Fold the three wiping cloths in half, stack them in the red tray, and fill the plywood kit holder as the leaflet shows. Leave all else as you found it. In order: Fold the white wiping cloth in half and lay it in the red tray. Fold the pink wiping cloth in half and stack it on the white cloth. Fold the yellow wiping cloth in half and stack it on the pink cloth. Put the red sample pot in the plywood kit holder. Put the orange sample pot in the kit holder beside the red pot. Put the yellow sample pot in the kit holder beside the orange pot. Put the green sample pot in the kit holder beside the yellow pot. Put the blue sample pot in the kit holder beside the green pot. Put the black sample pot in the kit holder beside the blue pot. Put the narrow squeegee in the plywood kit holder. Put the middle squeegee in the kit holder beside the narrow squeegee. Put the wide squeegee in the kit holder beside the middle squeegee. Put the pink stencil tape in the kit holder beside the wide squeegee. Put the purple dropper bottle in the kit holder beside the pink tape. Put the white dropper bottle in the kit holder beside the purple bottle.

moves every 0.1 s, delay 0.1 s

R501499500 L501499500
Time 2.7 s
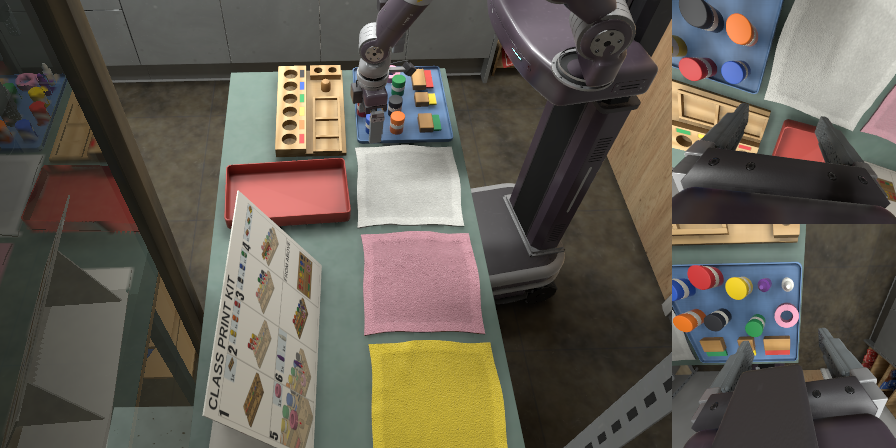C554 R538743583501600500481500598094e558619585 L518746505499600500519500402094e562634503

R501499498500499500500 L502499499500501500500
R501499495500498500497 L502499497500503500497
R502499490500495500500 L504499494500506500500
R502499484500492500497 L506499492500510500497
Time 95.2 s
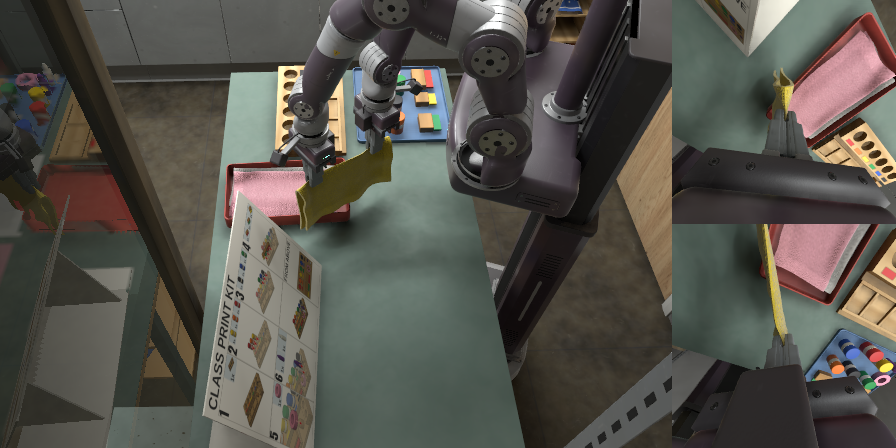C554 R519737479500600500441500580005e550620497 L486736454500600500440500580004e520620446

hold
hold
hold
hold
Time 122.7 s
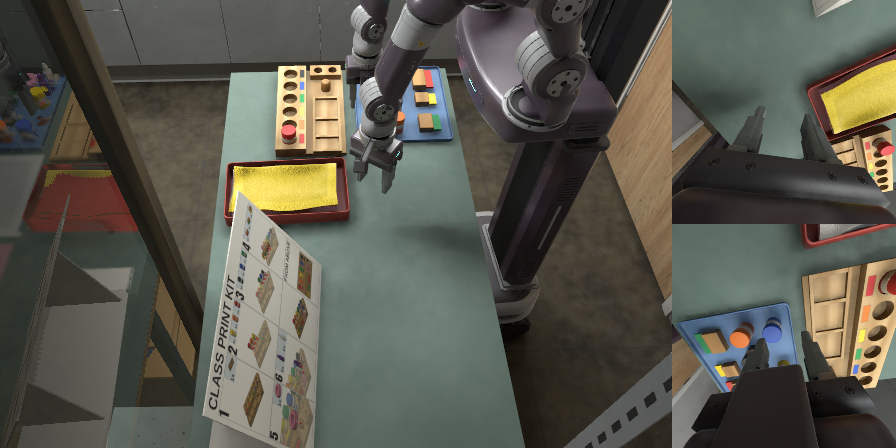C554 R521750530500600499400500497048e539626538 L518737453500600500417500556050e550618460

R538508508
R533513507
R525515505
R518512504
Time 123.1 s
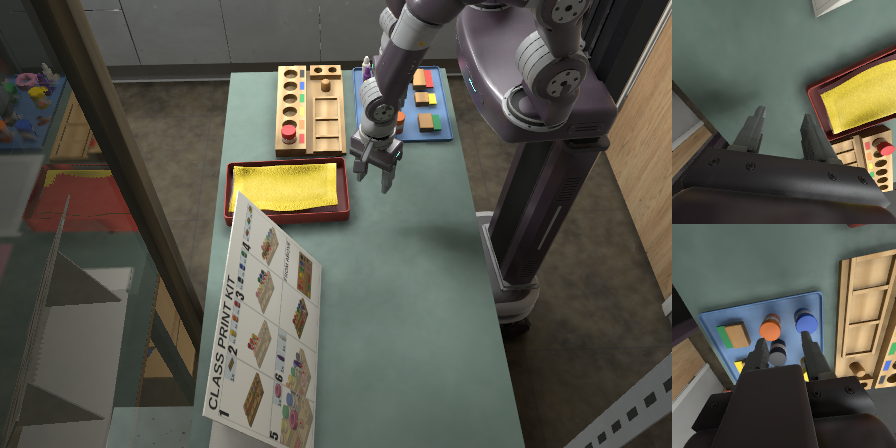C554 R536755532500600500400500497048e546629537 L518737453500600500417500556050e550618460

R511508503
R505503501
hold
hold
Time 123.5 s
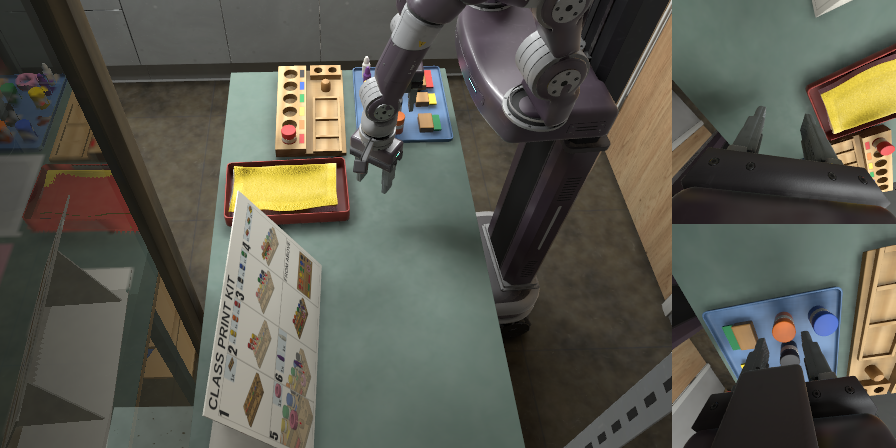C554 R539758533500600499400500497048e549632538 L518737453500600500417500556050e550618460

hold
R501501500
R501503500
R500506500
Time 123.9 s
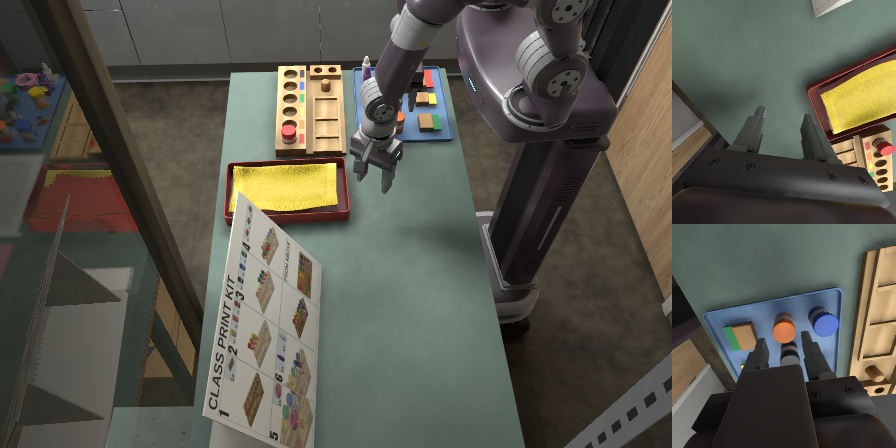C554 R539759533501600500400501497048e548632538 L518737453500600500417500556050e550618460

R500509499
R501512499
R501514500
R501513501
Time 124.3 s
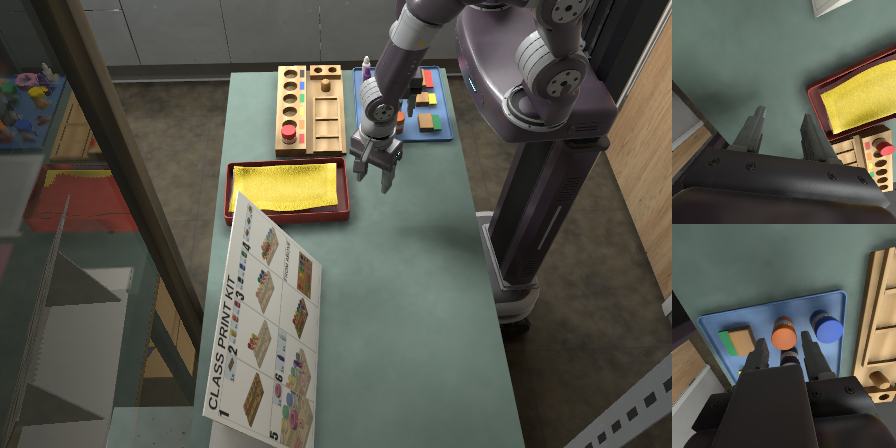C554 R539764532501600500400501497048e548637538 L518737453500600500417500556050e550618460

R501510501
R500507500
R500504500
R501502500
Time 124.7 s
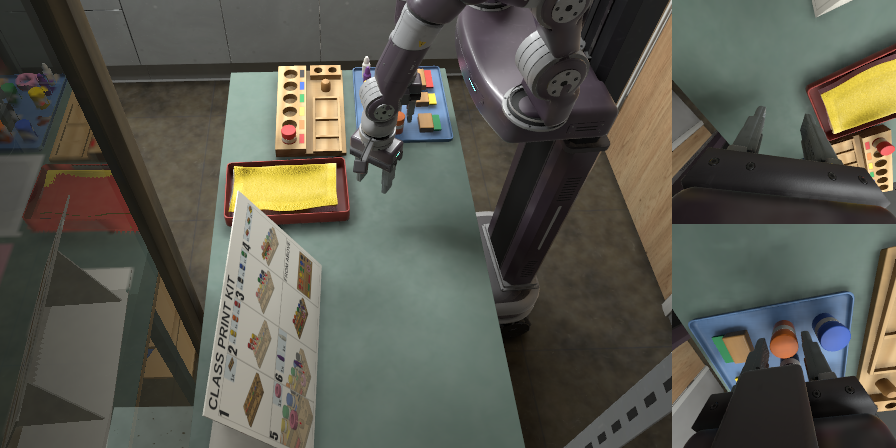C554 R539767532501600500400501497048e548641538 L518737453500600500417500556050e550618460

hold
hold
hold
R500499500500500500496
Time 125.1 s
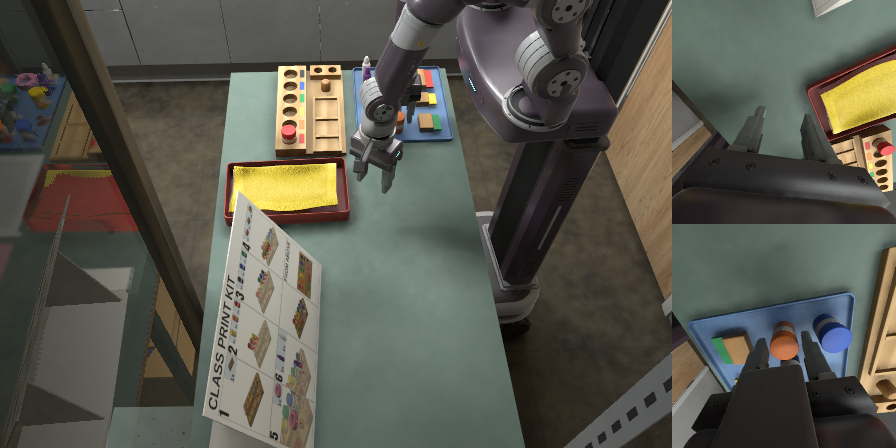C554 R539768532500600500400500497048e548641538 L518737453500600500417500556050e550618460

hold
R501499501500500500496
hold
R501500501500500500496
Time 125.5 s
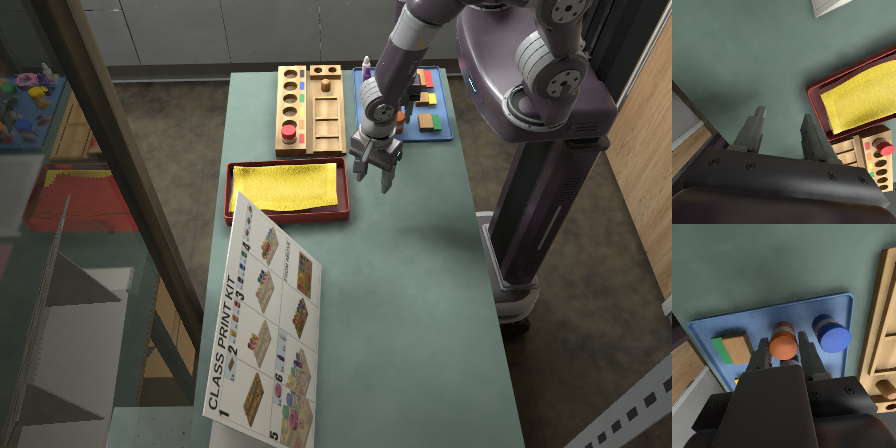C554 R539768532501600500400501497040e548641538 L518737453500600500417500556050e550618460

hold
R501500500500500500496
hold
R501500501500500501496
hold
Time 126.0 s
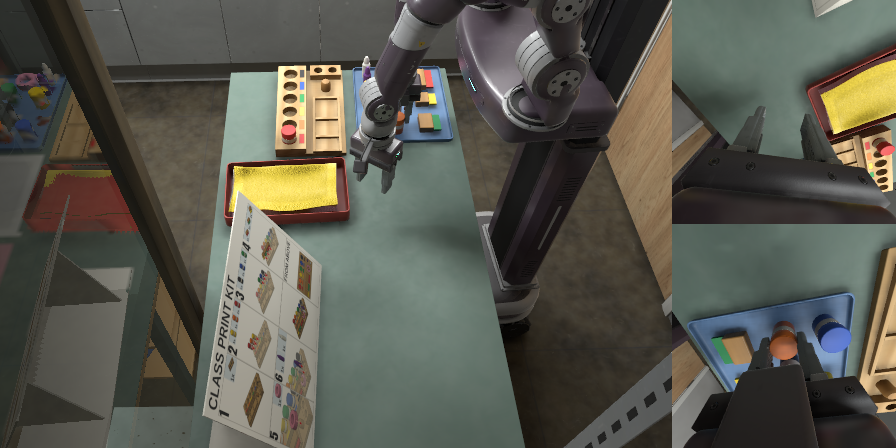C554 R539768532500600500400500497036e548641538 L518737453500600500417500556050e550618460

hold
R501496500
R501490500
R501481500
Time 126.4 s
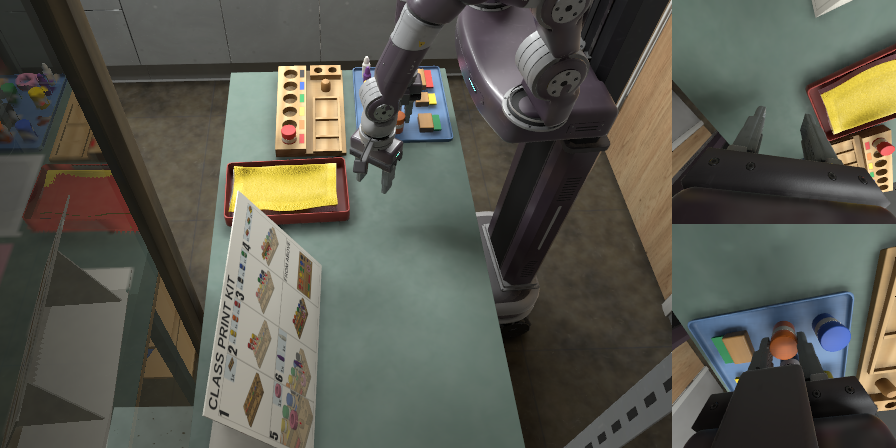C554 R539766532500600500400500497036e548639537 L518737453500600500417500556050e550618460

R500473501
R496467501
R491466501
R481472500
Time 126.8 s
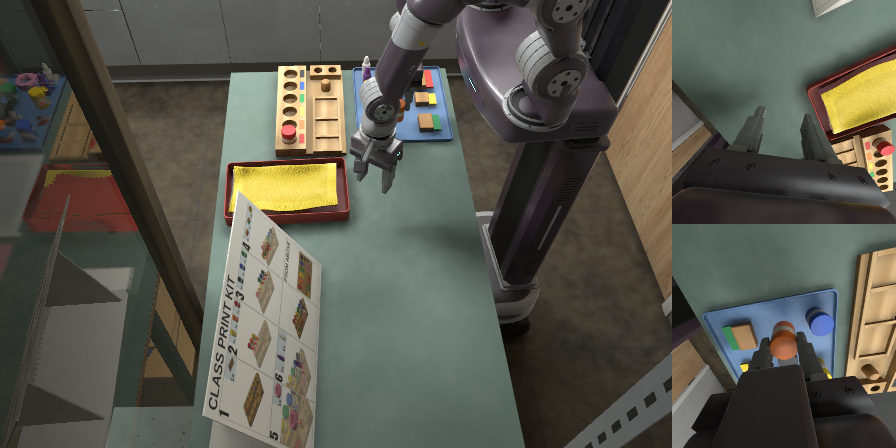C554 R537753532500600499400500497036e547627538 L518737453500600500417500556050e550618460

R471481500
R464489499
R461493499
R461496500
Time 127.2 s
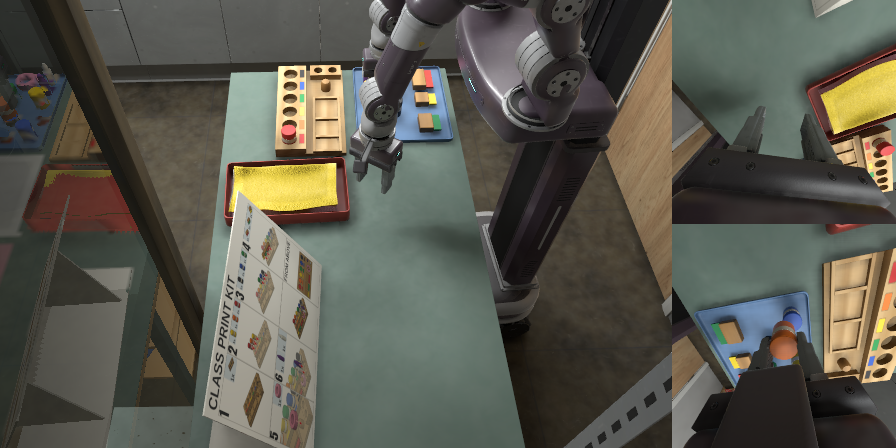C554 R523747532501600499400501497036e540623540 L518737453500600500417500556050e550618460

R462497500
R461497499
R460497498
R461499499
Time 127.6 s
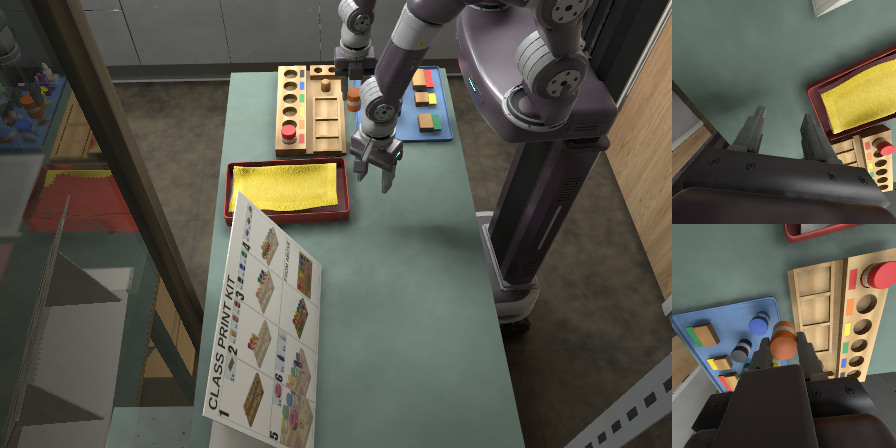C554 R506747532501600500400501497036e534626542 L518737453500600500417500556050e550618460

R461500499
R461501499
R461501499
R462503499
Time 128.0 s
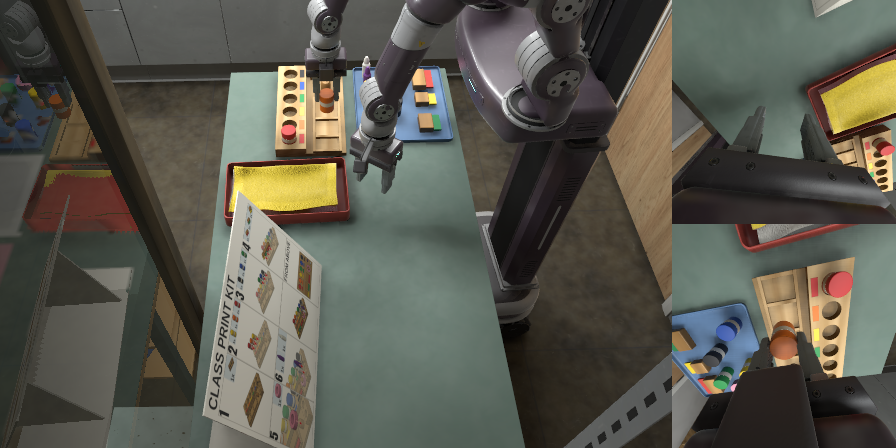C554 R489748532501600500400501497036e527632543 L518737453500600500417500556050e550618460

R462505498
R463507498
R465511499
R474517500
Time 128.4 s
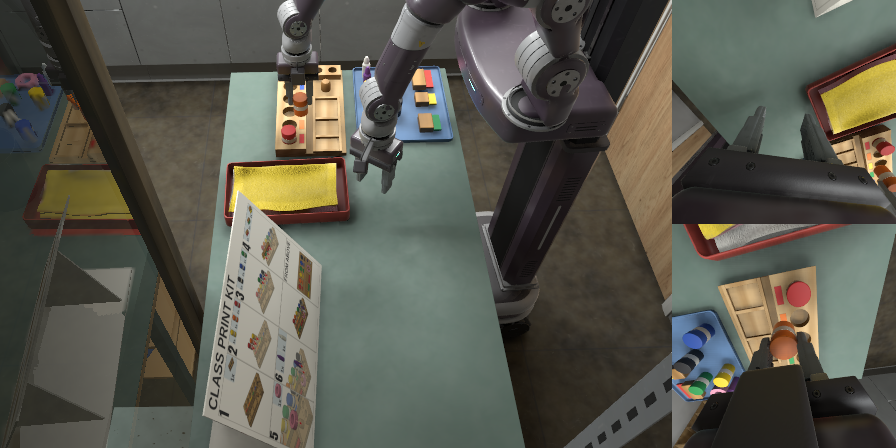C554 R473751531501600500400501497036e519643543 L518737453500600500417500556050e551618460

R484521500
R493518499
R498512499
R501505500
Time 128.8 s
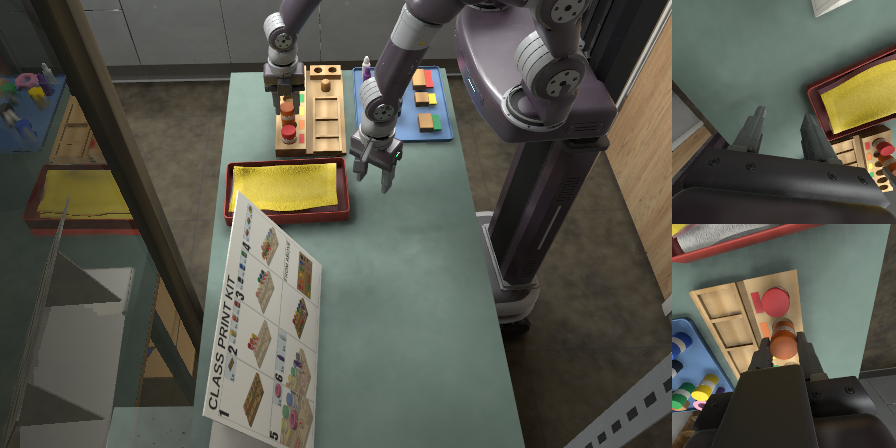C554 R469759531500600500400500497036e516651543 L518737453500600500417500556050e551618460

hold
hold
hold
R502500500
R502502501
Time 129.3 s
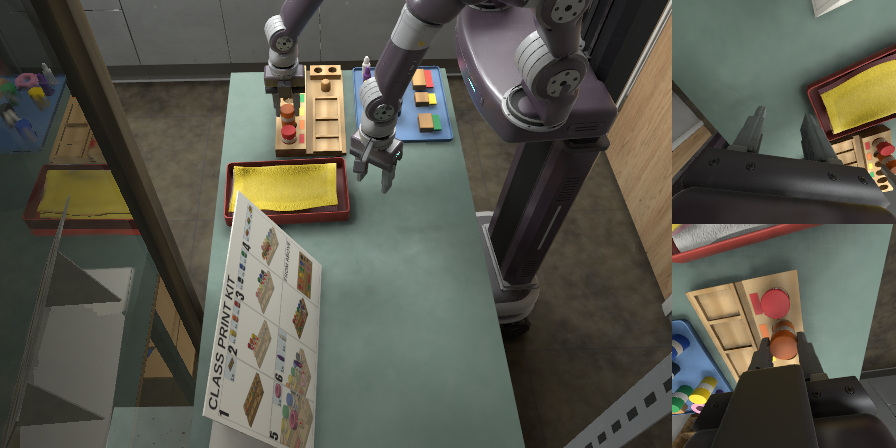C554 R469759531500600500400500497036e516652543 L518737453500600500417500556050e551618460

R502504501
R502504501
R502504500
R501504500
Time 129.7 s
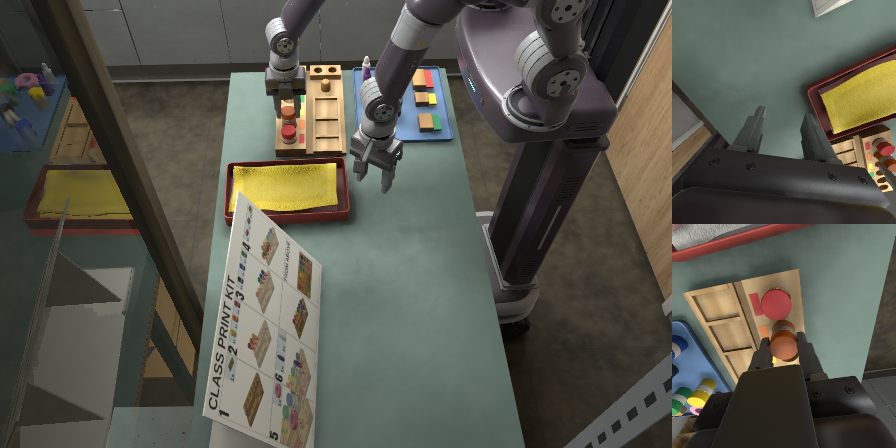C554 R469761531500600500400500497036e516653543 L518737453500600500417500556050e551618460

R501504500
R501504501
R501504501
R501505500
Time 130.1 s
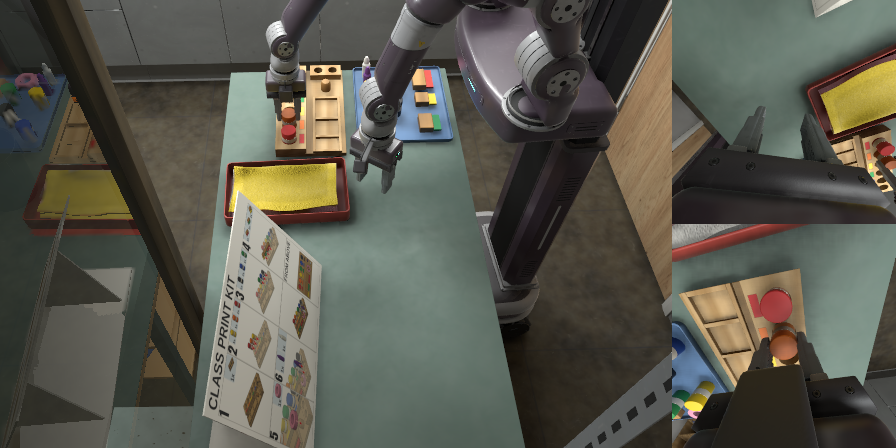C554 R469763531500600500400500497036e515655543 L518737453500600500417500556050e551618460

R501505500
R501504500
R501503500
R501504500
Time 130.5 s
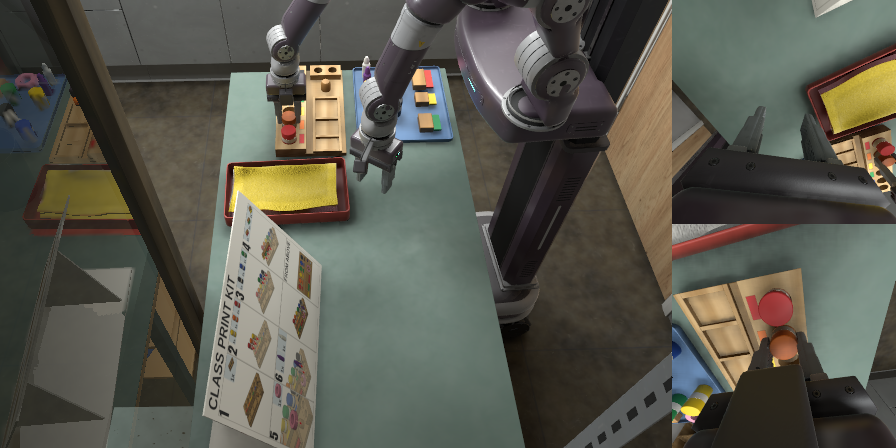C554 R469765531500600500400500497036e515657542 L518737453500600500417500556050e551618460

R501499500
hold
hold
hold
